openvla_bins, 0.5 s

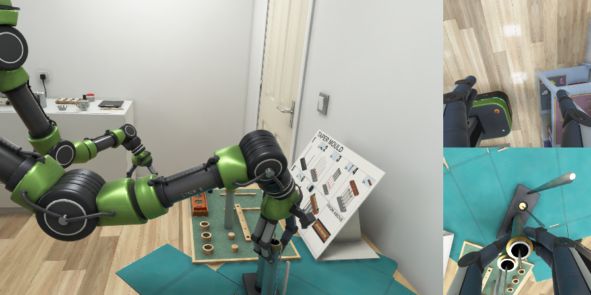R 111 219 701, -8 95 31, -79 13 -60, 17, tips 0 -16 144, 12 18 146, -12 18 146. L -356 160 1500, -4 94 33, 99 8 -10, 126, tips 0 75 145, 12 -74 147, -12 -74 147. Base. Camera 1407, 5 -94 -33

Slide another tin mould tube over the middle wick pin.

127 132 131 130 129 125 5 128 128 128 128 128 128 128 128 128 128 128 128 128 128 128 255 128 128 128 128 128 128 128 128 128 128 128 128
